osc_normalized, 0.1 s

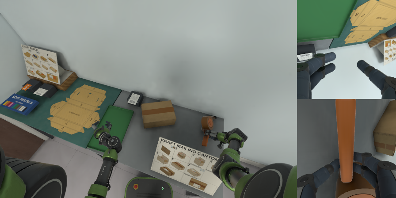R 494 -431 60, 41 62 -67, 22 64 74, 16, tips 0 -17 145, 12 16 146, -12 15 146. L 472 340 222, 77 34 -54, -11 91 41, 39, tips 0 29 145, 12 -28 146, -12 -28 147. Base. Camera 106 3 1029, 59 3 -81, 6 -100 0

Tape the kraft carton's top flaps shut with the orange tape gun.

[-0.016, -0.024, -0.016, -0.117, 0.026, 0.106, 0.99, 0.000, 0.000, 0.000, 0.000, 0.000, 0.000, 0.000, 0.000, 0.000, 0.000, 0.000, 0.000, 0.000, 0.000, 0.000, 0.37, 0.000, 0.000, 0.000, 0.000, 0.000, 0.000, 0.000, 0.000, 0.000, 0.000, 0.000, 0.000]
